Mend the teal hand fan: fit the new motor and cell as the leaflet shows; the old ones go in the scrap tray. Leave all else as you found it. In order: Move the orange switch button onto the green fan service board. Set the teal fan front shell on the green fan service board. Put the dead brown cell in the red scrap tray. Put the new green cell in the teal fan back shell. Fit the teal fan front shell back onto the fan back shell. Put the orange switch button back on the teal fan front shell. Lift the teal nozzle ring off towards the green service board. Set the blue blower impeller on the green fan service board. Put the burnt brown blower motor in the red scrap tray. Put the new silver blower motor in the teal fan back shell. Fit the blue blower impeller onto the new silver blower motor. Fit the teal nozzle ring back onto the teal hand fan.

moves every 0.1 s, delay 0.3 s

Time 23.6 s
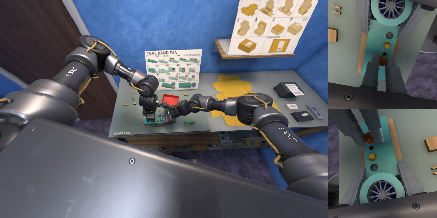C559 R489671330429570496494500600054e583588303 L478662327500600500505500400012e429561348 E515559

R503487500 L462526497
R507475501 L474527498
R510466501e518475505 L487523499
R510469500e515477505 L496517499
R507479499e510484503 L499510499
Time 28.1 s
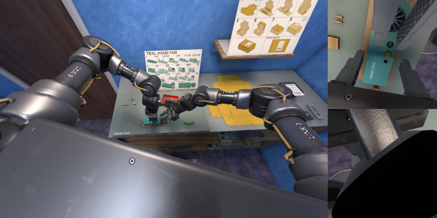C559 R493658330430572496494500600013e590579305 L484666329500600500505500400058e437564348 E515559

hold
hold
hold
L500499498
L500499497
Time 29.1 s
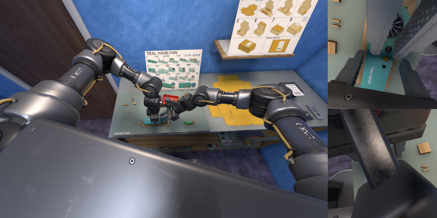C559 R493658330430572496494500600013e591579305 L485666329500600500505500400058e437564348 E515559

hold
R500499500
R500498500
R500498501500500501500
R500501501 L500500501
R500504501500500501500 L501500502
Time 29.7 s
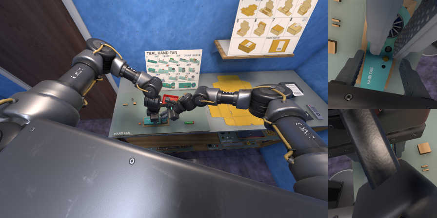C559 R493658330430572496494500600013e591578305 L485666329500600500506500400058e437564348 E515559

R500507500 L501504503
R500510498 L500512502
R501511497 L500518500
R502516497 L500515500
R503519497 L500509501
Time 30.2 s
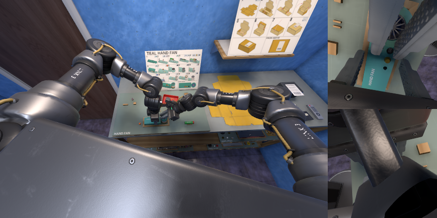C559 R493659331429570496494500600013e591580305 L485668330500600500506500400058e437566348 E515559

hold
L500502502
L500501503500500500478
hold
hold
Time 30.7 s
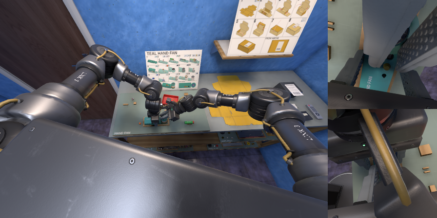C559 R493659331427568496494499600013e592582305 L485673330500600500506500400058e437570348 E515559

hold
hold
hold
L500497499
L500494500
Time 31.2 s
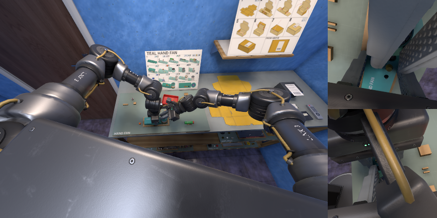C559 R493659331427568496494499600013e592582305 L485673331500600501506501400047e437569348 E515559

L500491499
L500492500
L500496502
hold
hold
hold
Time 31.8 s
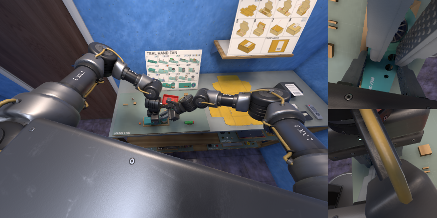C559 R493659331427568496494499600013e592582305 L485670330500600501506501400047e437567349 E515559

hold
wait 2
L500501504
L500502505
hold
hold
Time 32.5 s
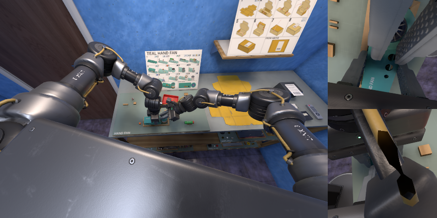C559 R493659331427568496494499600013e592582305 L485670330500600500506500400047e437567349 E515559

L500500502
L498497502
L497494502
L497491502
L498489503
L493487510
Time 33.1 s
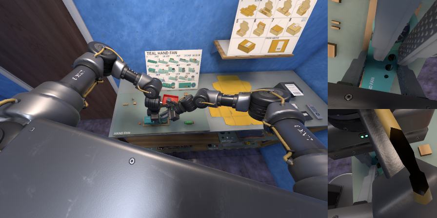C559 R493659331427568496494499600013e592582305 L484669331500600501506501400047e436566349 E515559

L485486519e482482502
L476493531e472486500
L470504537e469492498
L469516539499499500500
L472523536
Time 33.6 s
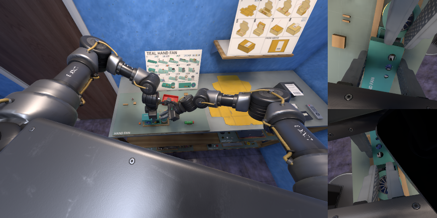C559 R493659331427568496494499600013e591582305 L480662335500600500506500400047e429560350 E515559

L480527526
L489525516501500500500
L496519507
L499512504500500500511
L500506502
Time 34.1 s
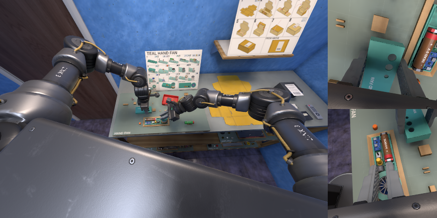C559 R493659331427568496494499600013e592582305 L467671351500600499507499400047e420564347 E515559

hold
hold
hold
hold
L500492502
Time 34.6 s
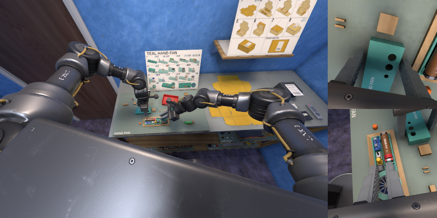C559 R493659331427568496494499600013e592582305 L466675352500600500507500400058e420566347 E515559

L501481500500500500482
L505472491
L511472479500500500464e504480504
L517478466
L520489459
L516501467499501500500
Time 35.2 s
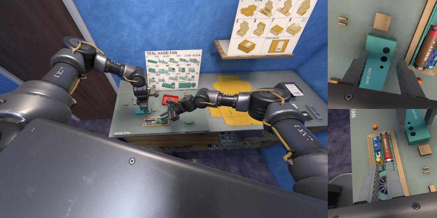C559 R493659331427568496494499600013e592582305 L469665347500600501507501400033e419560348 E515559

L510509480
L504510492
hold
hold
hold
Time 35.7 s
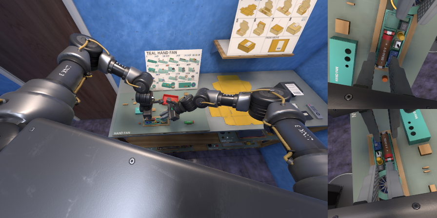C559 R493658331427568496494499600013e592581305 L475664333500600501506501400022e426561349 E515559

hold
R504520499 L500505503
L499511503
R504521499 L499517502
Re493503500 L500520502
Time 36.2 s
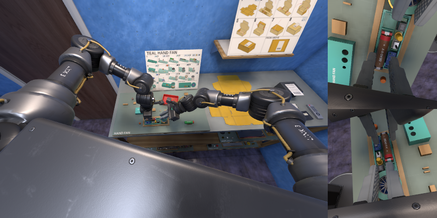C559 R493658331427568496494499600013e592581305 L475664333500600500506500400022e426562349 E515559

L500517503
R500501503500500500500 L500497502
L500490502
hold
hold
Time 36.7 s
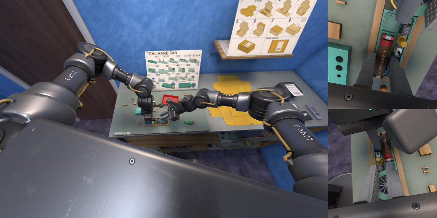C559 R494659331427568496494499600013e592581305 L475671333500600500506500400022e427567348 E515559

hold
R501501498500500496500 L499501498
R502499498499500494500 L499503498
hold
hold
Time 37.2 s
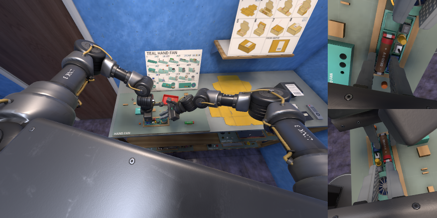C559 R493659331427569496494499600013e591581305 L475669332500600500506500400022e426565348 E515559

hold
hold
hold
hold
hold
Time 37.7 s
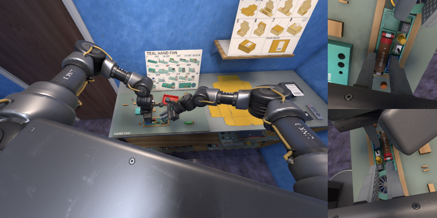C559 R493658330430571496494500600013e591579305 L475669332500600500506500400022e426566347 E515559

L500500498
hold
hold
hold
R500499499 L500496500
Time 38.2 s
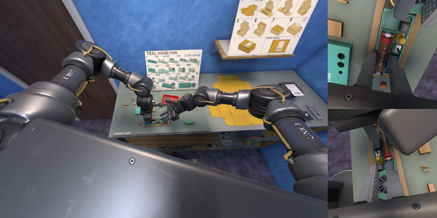C559 R493658330430571496494500600013e591579305 L475669331500600500506500400022e426566347 E515559

R500497499 L500492500
R500497500 L500492501
R500499501 L501498501
R500503501500501501500 L501509501
R500506501 L500517500
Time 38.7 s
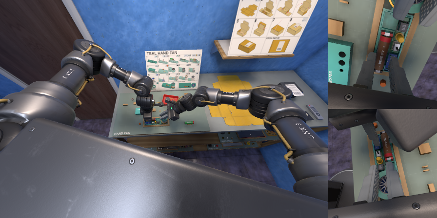C559 R493658330430571496494500600013e591579305 L475667331500600500506500400022e426564347 E515559

R501510500 L499516499
R501510499 L500510500500500501500
R501514499 L500505500
R502518499500500498500
R504518499
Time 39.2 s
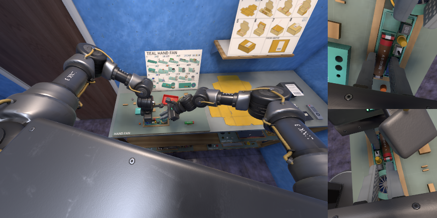C559 R493659330428570496495500600013e591581305 L475672332500600500506500400022e427569347 E515559

hold
L500501502499500500485
hold
hold
hold
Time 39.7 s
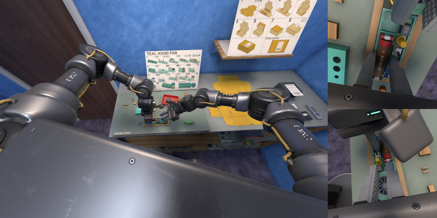C559 R493659331427569497494499600013e591582305 L475673332499600500506500400022e427569348 E515559

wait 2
L501497500
L501494500
L501491501
L500492501
L500495502
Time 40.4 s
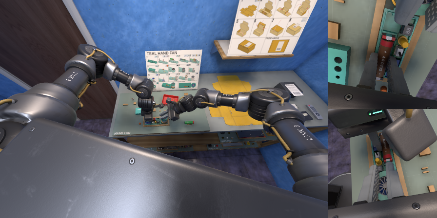C559 R493659331427568497494499600013e591582305 L475672332499600500506500400017e427568348 E515559

hold
hold
hold
hold
hold
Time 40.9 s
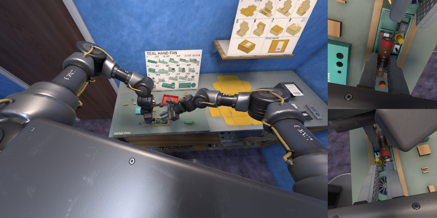C559 R493659331427568497495499600013e591582305 L475669332499600500506500400017e427566348 E515559

L500501503
L501501504
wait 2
L500501502
hold
R503512499 L500496502
R502501499 L500487502e499487503
R509495500 L504478507e502480504
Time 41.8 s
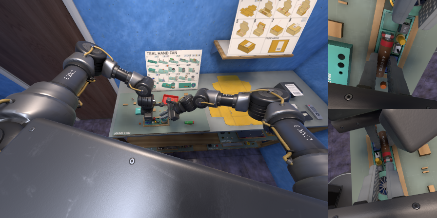C559 R493659331427568497495499600013e591582305 L475669333499600500506500400017e427566348 E515559

R522493500 L511474515500500500500e507477504
R537494500 L520475525
R549496498 L528481533
R555497500 L532488539
R557496500e539486483 L533494543
